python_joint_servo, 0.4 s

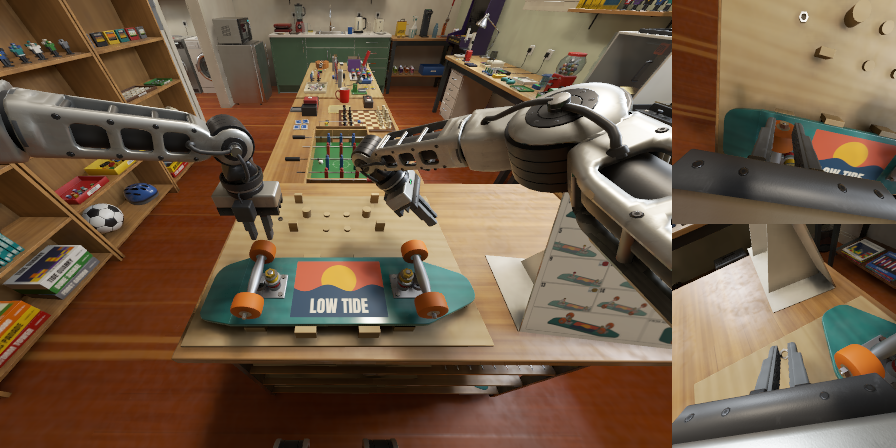R joints 96 6 -128 57 -86 108 153, 502 -223 112, -23 -73 -64, -95 31 0, 12. L joints 106 36 -117 100 -80 71 59, 452 161 114, 0 0 -100, 0 -100 0, 24. Torso joints 458. Base. Head 0 45. Camera 121 0 473, 71 0 -71, 0 -100 0
right.servo_j([1.670, 0.098, -2.231, 0.996, -1.496, 1.880, 2.669])
right.gripper.move(0.012)
left.servo_j([1.852, 0.637, -2.041, 1.746, -1.394, 1.241, 1.030])
left.gripper.move(0.024)
torso.move(0.458)
base.move(0.000, 0.000, 0.000)
head.move(-0.002, 0.786)

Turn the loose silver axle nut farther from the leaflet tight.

right.gripper.move(0.000)
left.servo_j([1.855, 0.631, -2.037, 1.742, -1.390, 1.245, 1.033])
head.move(-0.004, 0.784)
